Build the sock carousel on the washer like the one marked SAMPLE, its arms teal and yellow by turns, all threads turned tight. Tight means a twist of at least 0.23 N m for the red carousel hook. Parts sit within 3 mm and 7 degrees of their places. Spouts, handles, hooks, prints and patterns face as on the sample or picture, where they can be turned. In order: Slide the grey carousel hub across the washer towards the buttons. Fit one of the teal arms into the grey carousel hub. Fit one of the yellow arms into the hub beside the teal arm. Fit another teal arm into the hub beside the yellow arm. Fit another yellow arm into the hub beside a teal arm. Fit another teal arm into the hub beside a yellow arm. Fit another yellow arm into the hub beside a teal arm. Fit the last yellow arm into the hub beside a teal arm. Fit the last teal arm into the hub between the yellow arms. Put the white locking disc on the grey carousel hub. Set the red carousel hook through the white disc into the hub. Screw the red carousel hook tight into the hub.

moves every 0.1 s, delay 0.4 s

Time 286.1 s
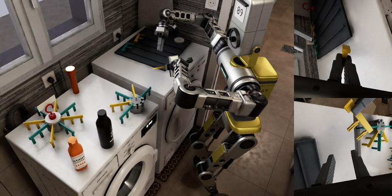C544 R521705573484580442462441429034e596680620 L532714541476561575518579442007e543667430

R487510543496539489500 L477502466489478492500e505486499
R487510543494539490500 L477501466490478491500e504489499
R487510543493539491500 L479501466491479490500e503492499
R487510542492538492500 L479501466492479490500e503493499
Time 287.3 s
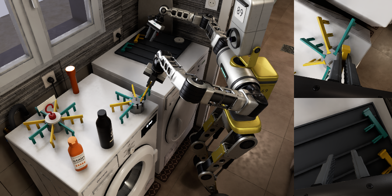C544 R504718626454586478427478565034e598682620 L505715499469594512589534468007e547655425

R488508541493533507500 L485503475500483489500
R489509538494530507500 L488507480500486491500e497507505
R491512529496524506500 L492517487500490495500
R494517520498516505500 L495525493500494497500
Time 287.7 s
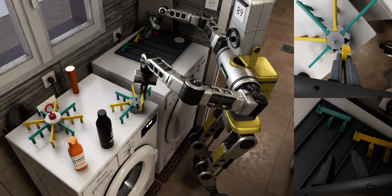C544 R497722647443582495480491598034e594681620 L496715484488599501599512501007e546658425

R497519511499509503500e495499499 L498526497e498510500
R499517505 L499521499e499508498
R500508501 L500511500e499506498
L500504500
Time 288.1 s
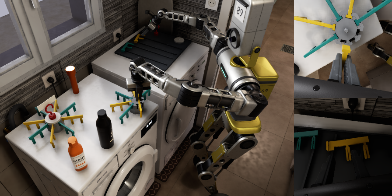C544 R493726661437577512517499599034e590682619 L492719477499600500598501519007e545662427

hold
R500501500
hold
R499500500500500500491
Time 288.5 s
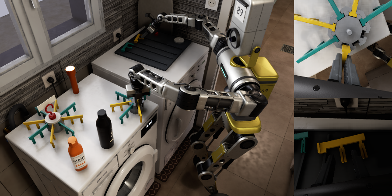C544 R492732664436575516525500597034e589682619 L491728476500600500598500521007e544666426

R498501500 L499501500
R497502500 L499503500
R497503501 L499505500
R497504501 L500505500
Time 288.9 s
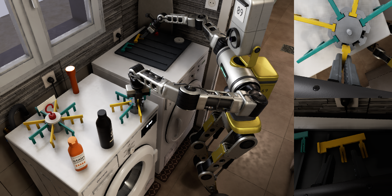C544 R492733664436575516525500597034e589682619 L491728476500600500598500521007e544667426

R497504500500500499500 L500505500
R496504500 L500505500
R497504500 L500505499
R497504501 L500505500
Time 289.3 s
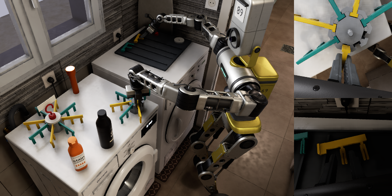C544 R491734664436575516525500597025e587682618 L491729476500600500598500521007e543667427

R497503501 L500505500
R497503500 L500505500
R497504500 L500505500
R497504501 L500505500
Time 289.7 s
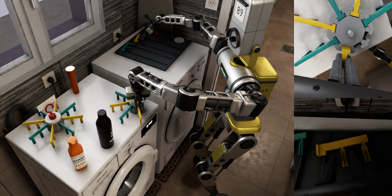C544 R490735664437576516525500597025e585682617 L491731476500600500598500521007e543668426

L500505500
L500505500
L500505500
L500504500
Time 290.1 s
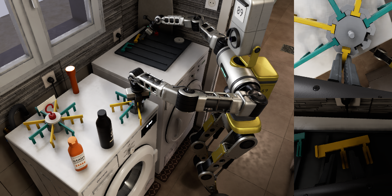C544 R489737664437576516525500597025e583682617 L491733476500600500598500521007e543669426

L500503500
hold
hold
R500500500500500500475 L500501500500500500517
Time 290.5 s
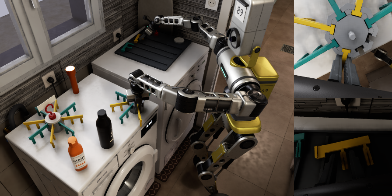C544 R488737664437576516525500597025e582683616 L491736476500600500598500521007e543671426

hold
hold
hold
hold
hold
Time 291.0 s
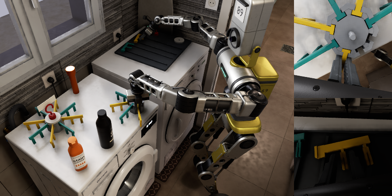C544 R488737664437576516525500597013e582683616 L491736476500600500598500521013e543671426

R500496500 L500495501
R500487500 L500487501
R500477497500498500500 L501478501500501501500
R502470491500495501500 L502472503500503501500
R505470481500489503500 L505474510499507504500
R508477468500482505500 L508479520499513508500e504481504
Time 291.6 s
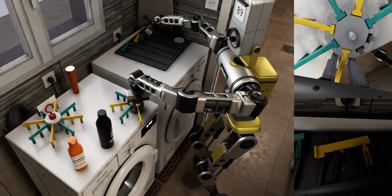C544 R488737664437576516525500597011e582682616 L491735476500600500598500521024e543671426

R510484455500474507500 L513485531500521513500
R513489444499468509500 L517488542501527517500
R515491437498465510500 L519488549503531519500
R517492434497463510500 L521488553505533520500
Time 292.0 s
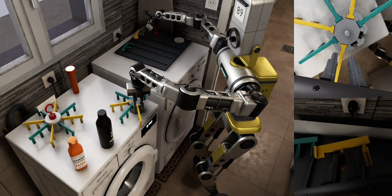C544 R489725660434575511517500599011e587680618 L492725478497600500599503516024e544666426

R518491433495462510500 L522487555508534520500e503491503
R519491433494463509500 L524487556510535518500e502495502
R520491434493463508500 L525486556512535516500e499503501
R522491434492463507500 L526486557515534515500e496511501
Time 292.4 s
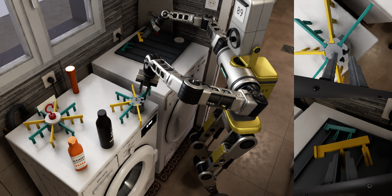C544 R494720638428566480474500597011e601683621 L499719495475597506594526479024e546659428

R523491435490462506500 L527486557517534513500e494517502
R523491436490462505500 L529485557519534511500e493522504
R522491441490465503500 L528486553519532508500
R521492447491469501500 L525487546517529505500
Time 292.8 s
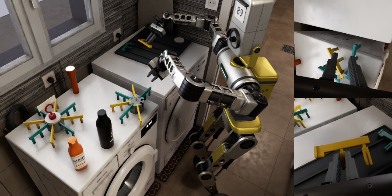C544 R503716610442554439428500569011e603684621 L509713519460584536562554443024e546657429

R518494457492475501500 L520490538514523503500
R513496468494482500500e481496494 L513494528511515502500
R507499479497489500500e487496496 L508499520506509501500
R503501486e494497497 L504503514
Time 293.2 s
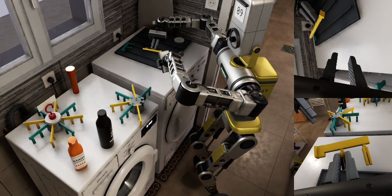C544 R513712583479541411403500522011e595683620 L521707543474564573521577440024e543666431

R501502492 L501505509501501500500
R501501497500500500500
L499501500
hold
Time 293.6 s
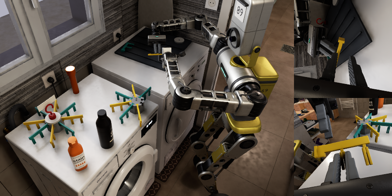C544 R518710570504533406400500495011e587681618 L527704555492551586504586449024e541677437

hold
L499502503
L499505507499501500500
L500507511
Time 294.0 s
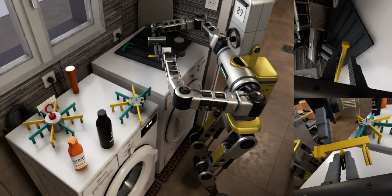C544 R519711567507533406400500493011e587681618 L527706558494550587503587450024e541678439

L500506512
L499505509
L500503505500500500476
hold
L500500501
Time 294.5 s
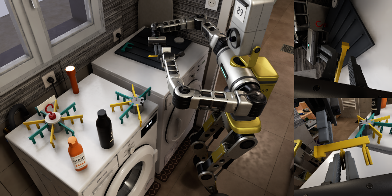C544 R519711567506533406400500493011e587681618 L527707560494550586503586450024e542680442

hold
R500500499500500500523
hold
hold
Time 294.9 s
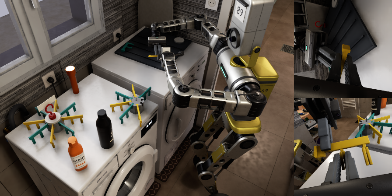C544 R519711567507533406400500493011e587681618 L527709563494550586503586450007e542681445

hold
R500499502 L500500499
R499497508 L501502494
R498495515 L501504488
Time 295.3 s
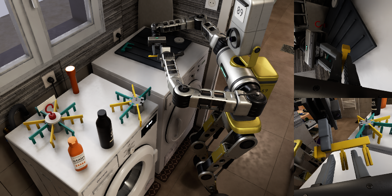C544 R519711567506533406400500493034e587681618 L527709563494550586503586450007e542681445

R496494522501503500500 L500505484499504500500
R492495526502507500500 L499505482497510500500
R487499525504512500500 L497504481493518500500
R482503522506517499500 L497503479490526501500
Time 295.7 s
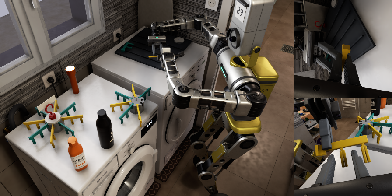C544 R519710569506533406400500493034e587681618 L527709562494550586503586450007e542681444

R478506522508521499500 L497503474488534503500
R476508523509524498500 L497503468488539505500
R475508524509525497500 L498503462488542507500
R476508525508526497500 L500503457488542509500
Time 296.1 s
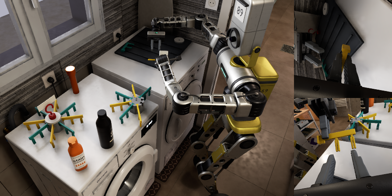C544 R514709579494537407400500506034e588681618 L526711554510557582493582444007e541686440

R476508525508526496500 L505503452489542512500e506477521
R477508526508526495500 L507503448491542513500e503480506
R477508525508525494500 L503503449493542514500
R477508526507525493500 L496503455494542515500
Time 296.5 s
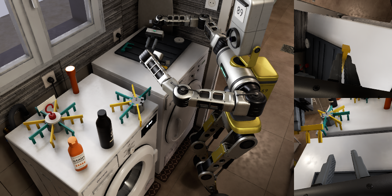C544 R504712589465549420409501540034e593681620 L525712539545571554454571446007e543686451

R478507526506526493500 L489503463497542516500e502481502
R479507527505526493500 L483503469499541516500e502480500
R479507526505526492500 L475502475502541515500e502484502
R480509526504526491500 L468502481504542514500
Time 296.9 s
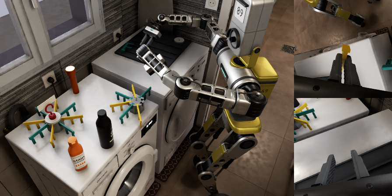C544 R494716600443561444430500571034e597682620 L527713519552584515418554480007e544678455

R480508526503526491500 L464501485506542514500
R482509527502526491500e476487492 L464501485508542513500
R482508526501526490500e472485490 L470501481510541511500
R482505525501526491500e469489488 L479502477511539508500
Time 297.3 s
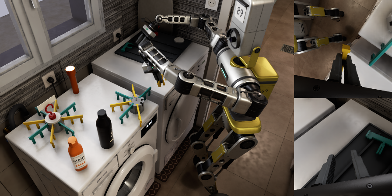C544 R485718611435571473462500592034e593681620 L519714507533594489412535533007e545671456

R484508522500524491500e467493486 L487504479511534506500
R486509521499521492500e468494484 L491508484509528504500
R489513516499517494500e473497485 L494517489506519502500
R493518511499512496500e480500488 L497525494504511501500
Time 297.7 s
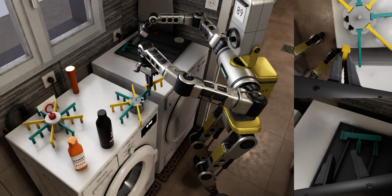C544 R477722622440580499499500600034e583676616 L506715499508599488444514582007e544669450

R496519506499507498500e488504493 L498526497502505500500
R499516503 L500521499
R500510501 L500512500
hold
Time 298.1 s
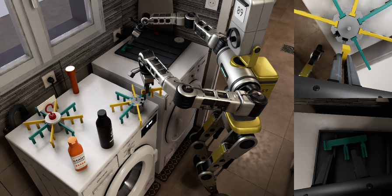C544 R471727630451586514527500596034e570674610 L502720493500600499476501597007e542671434

hold
hold
R500500500500500500491
R499502500 L500501501
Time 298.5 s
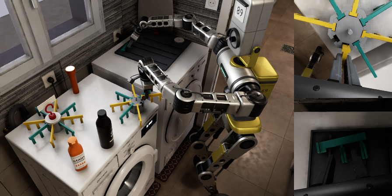C544 R470732631452587515531500595034e567676608 L502728492500600500479500598007e542676432

R498504500 L500503501
R497504500 L500504500
R497504500 L500505500
R498504500 L500505500
R498505501 L500505500
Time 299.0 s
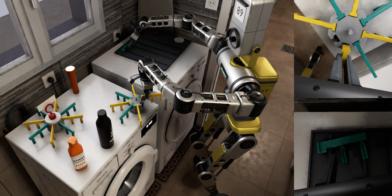C544 R470732631452587515531500595025e566676608 L502728492500600500479500598007e542676432

R497504501 L501505500
R497504501 L500505500
R497504500 L500505500
R498504501 L500505500
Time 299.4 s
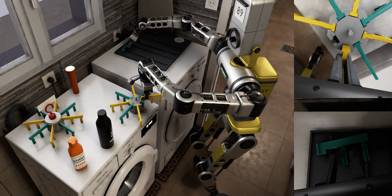C544 R469734631452587515531500595025e565677607 L502730492500600500479500598007e541677432

R498504501 L500505500
R498504501 L500505500
R499503500 L500505500
L500505500
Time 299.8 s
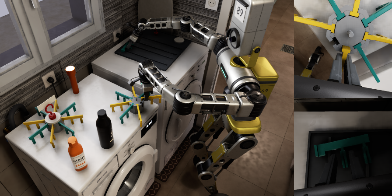C544 R468736632452587515531500595025e563678606 L502732492500600500479500598007e541678432

R500500500 L500505500
L500504500
L500503500
hold
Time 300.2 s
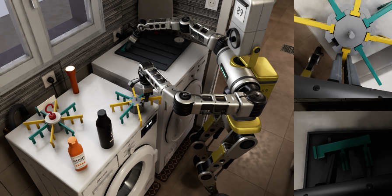C544 R467738632452587515531501595025e562679605 L502734492500600500479500598007e541680432

hold
L500500500
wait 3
R500500500500500500475 L500500500500500500517
hold
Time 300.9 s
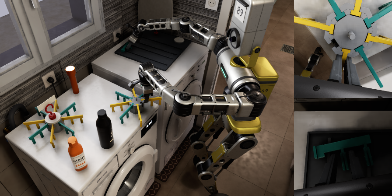C544 R467738632452587515531500595025e562679605 L502735492500600500479500598007e541680432

hold
hold
hold
hold
R500497500 L500497500
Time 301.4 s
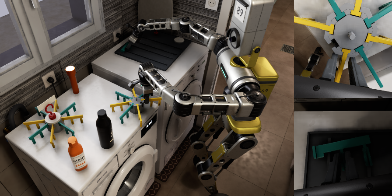C544 R467738632452587515531500595011e562679605 L502735492500600500479500598024e541680432

R500489500 L500491500
R501479499500499500500 L501482500500501500500
R503471494501495501500 L502474501499503500500
R507469485501489502500 L505473502496507500500
R513475475500481502500 L510480505493513499500
R518484465500473503500 L515487507489521499500
R522490455500466504500 L520491509485529501500
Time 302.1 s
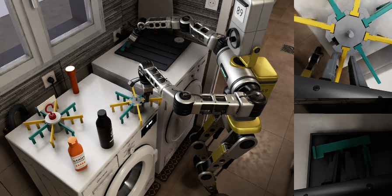C544 R467733632452587515530500595011e563677605 L502732492500600500479500598024e541679432

R526492447499461505500 L522492512483535503500e504484524
R529492444498459505500 L523493513482538505500e505483524
R530492444497458505500 L522492514483538507500e508475522
R530493444496458504500 L521492515484538510500e510472517
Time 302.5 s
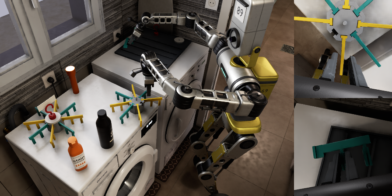C544 R472723622447585503504500600011e573674612 L506723494500600490499510600024e542673437

R531493444496458503500 L521491516486538512500e510475514
R533493444496458503500 L521491518488538514500
R534492445495458503500 L520490519490538516500
R534492446494458501500 L521490521492538517500
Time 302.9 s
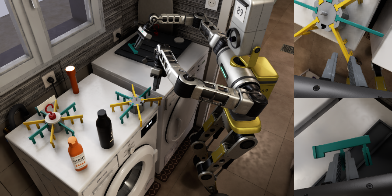C544 R484719599449580470449499586011e584678617 L515719500482593470547536581024e544665447

R535492447494458500500e480494492 L522490522495538518500
R535493448494458500500e477493490 L522490523498538518500
R536492449494458500500e472494487 L523490524500538518500
R536492451495459498500e468493483 L525490525502538518500
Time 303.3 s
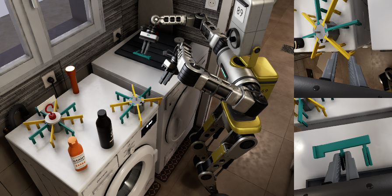C544 R498716576473576441409499541011e585678617 L524715507446580473571561536024e548656452

R534492455495461498500 L526490525505537517500
R530493460496464498500 L524490522507533515500
R525495467497470498500 L520492519507527512500
R519498476498479498500 L513495516505520508500
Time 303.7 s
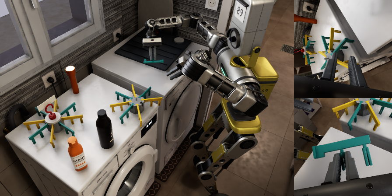C544 R514713554514570430402500480011e575676613 L534711517420560509559580494024e552648452

R514501484499487498500 L505498512504512504500
R509503490499494499500 L498502510502506502500
R505504494 L494503507
hold
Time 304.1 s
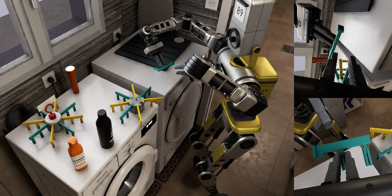C544 R527709537550566444426500433011e561674604 L544707527424539552532592478024e553645448

R501501500
R500500500
hold
L498500501
